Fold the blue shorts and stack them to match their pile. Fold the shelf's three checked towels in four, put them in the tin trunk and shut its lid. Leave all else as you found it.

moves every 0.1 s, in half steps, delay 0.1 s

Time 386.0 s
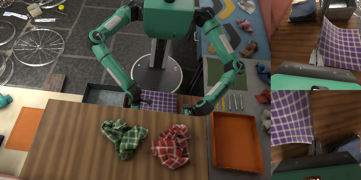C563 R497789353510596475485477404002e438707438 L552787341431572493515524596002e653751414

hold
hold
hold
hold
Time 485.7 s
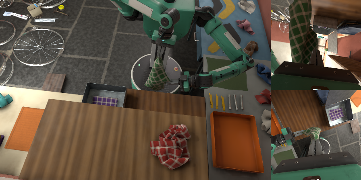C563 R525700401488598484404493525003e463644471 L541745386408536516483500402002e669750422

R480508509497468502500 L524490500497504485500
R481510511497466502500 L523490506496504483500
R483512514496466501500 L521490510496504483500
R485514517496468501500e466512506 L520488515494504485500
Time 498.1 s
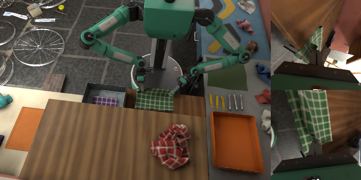C563 R508808408509583446487447416003e423717449 L561808400432544441474411463002e687775455

hold
L499498503
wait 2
R498500501
hold
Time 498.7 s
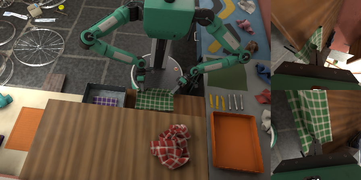C563 R508808408509584446487447416003e423717449 L561808400432544441474411463002e687775455

hold
hold
R499502506 L501502504497500499500
R498506508e492526506 L500508507496502501500
R499512513497500499500e488538508 L498514511493502500500
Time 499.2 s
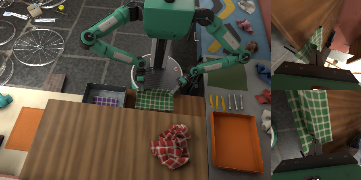C563 R508808408509584446487447416003e423717449 L561808400432544441474411464002e687776455

R498516516e488536508 L497516514492502498500
R498518516496500501500 L498518516490504500500
R500518514 L500520517490504500500e498526528
R500516514 L500518514492502498500e497528531
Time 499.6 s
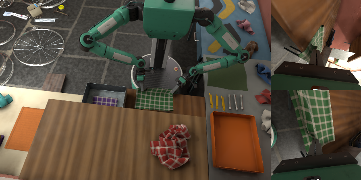C563 R508812410509582444487445417003e421724450 L561812402431541440473409469002e687779459

R500512514498500501500 L499514513493502500500e496524527
R499510513 L500510510494502499500e498516518
R500506507 L500508507e500508510
hold
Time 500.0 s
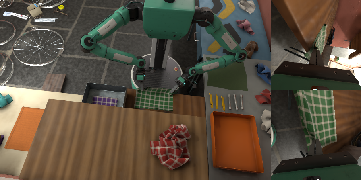C563 R508815413509582443487444418003e421728450 L561815405430538439472408474002e687784465

R499500503 L499500503498500501500
R499500503
hold
R500498500 L500496500
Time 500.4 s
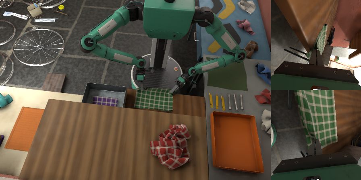C563 R508815413509582443487444418003e421728450 L560816405430537439472407475002e687784466

R497490492 L498488494504500499500
R498478482502500499500 L498478487510498500500
R497466471504500499500 L499466477513494501500
R496458462504500499500 L499458470517492500500
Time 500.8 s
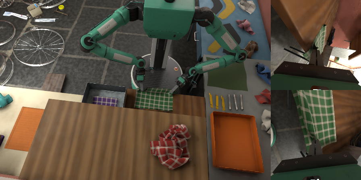C563 R507813411509582444487445418003e421726450 L560814403431539440472408472002e687782463

R495454457504500499500 L498452465520492501500
R494454456506500498500e507452500 L497450463521492503500
R496456455506500498500 L495454465521492505500
R497458453506500498500 L497458463522494507500e491464455
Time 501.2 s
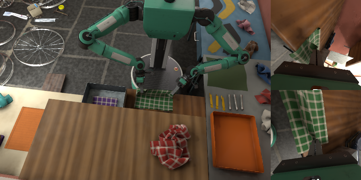C563 R506805402510584447487449415003e421717451 L560805396434547442475413457002e685776453

R496464452507498495500 L497462461523494509500e492464460
R494466448507498495500 L498466458522492511500e491470465
R493470447507498495500 L496470459523492513500
R494472448505498497500 L496472459522494511500
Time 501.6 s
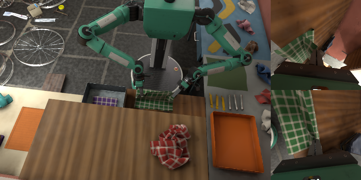C563 R505797391512587452486453413003e422709451 L559797387434553447483420442002e683769445

R493482451503500498500 L497480461514496507500
R494492456504500499500 L495488465
R495498465e517496486 L496494473
R497500478 L499498484
